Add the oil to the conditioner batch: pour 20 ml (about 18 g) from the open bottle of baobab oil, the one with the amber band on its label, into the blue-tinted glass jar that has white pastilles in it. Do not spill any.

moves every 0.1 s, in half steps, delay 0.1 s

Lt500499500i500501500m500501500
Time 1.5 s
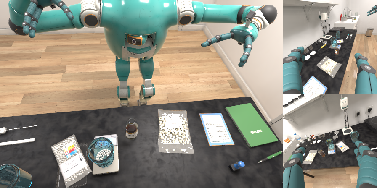C553 R430570371529537412406530481126t500425646i512574647m488574647e365606426 L578583362425528440442516580126t500575645i512426647m488426647e644597462

R498504492 L495504498t500497501i500503501m500503501
R497512481501498502500e498510510 L486512494502500499500t500491503i500507502m500507502
R496528460502494504500 L470524484503500496500t500496501i500503501m500503501
R493542436504490507500 L453536476506500495500t500487504i500510503m500510503
R492552421504488509500 L439546472506500495500t500502499i500498499m500498499
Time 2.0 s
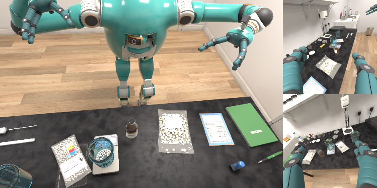C553 R430576363532539414407528478126t500425646i512574647m488574647e365610428 L572588359426531441442516580119t500567648i512432648m488432648e644591459

R492558417503488510500 L436550469508500494500t500494501i500505501m500505501
R495558422502488508500 L440548474509500496500t500505497i500498498m500498498
R497552435502488508500 L452542475507500496500t500501497i500500498m500500498
R498550441502488508500 L457540477504498496500t500501499i500499499m500499499e453398459
R499556438504488509500 L451546473505498493500t500500499i500499499m500499499e456434443
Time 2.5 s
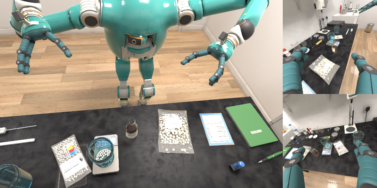C553 R429590343539544419408521467126t500425646i512574647m488574647e366615428 L557600352428539443443513581116t500567646i512433647m488433647e635564449

R502566432505486511500 L441554471510500493500t500496501i500502501m500502501e460464428
R506574430504482513500 L438556468510500493500t500487502i500509502m500509502e461480421
R509578433504480513500 L438556470510500493500t500497499i500504499m500504499e461492421
R516582443505480515500 L439558472510500493500t500500499e457496423
R522586454508478516500 L441558471512500492500t500503498i500500498m500500498e451498424
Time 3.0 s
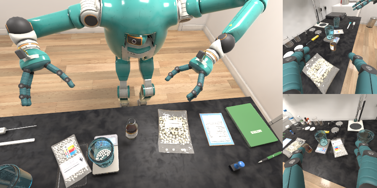C553 R431611326545554429412512453126t500425646i512574647m488574647e367612423 L541616343431549447444510582105t500561646i512439647m488439647e624558428

R529590468508476516500 L443558470512500492500t500500499i500503499m500503499
R533590481506476517500 L444558472512500492500t500497499i500505500m500505500
R529568495504480513500 L457546481510500493500t500498500i500503500m500503500e454504447
R520538504504488507500 L474528488506500495500t500489501i500509501m500509501e480516469
R516524510503492505500 L484520495504502496500t500499500i500501500m500501500e499530480
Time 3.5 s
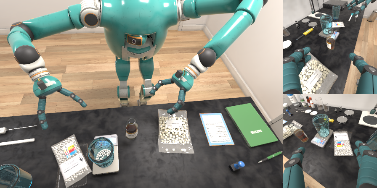C553 R438630322550563441421505438126t500425646i512574647m488574647e368611417 L528629337434558452445506583097t500558646i512444647m488444647e612560413

R516522510503494505500 L487518495503500496500t500493501i500507501m500507501e507540483
R514522506502494504500 L487516491504498498500t500503500i500497500m500497500e510544484
R512522507502494504500 L485518492505500497500e512556483
R512522507503494505500 L484518495t500504499e514574482
R520530514504490507500 L494512492501498497500t500500499i500500499m500500499e518570491
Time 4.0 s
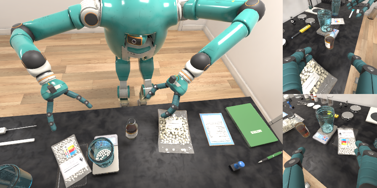C553 R442637324550567445425503434126t500425646i512574647m488574647e369612415 L524634336436562455445504584096t500557646i512444647m488444647e615574408

R534546532504484509500 L503504492i500501500m500501500e510538497
R536548536504486509500 Le504512500
R519524520503492505500 L500498500
hold
hold
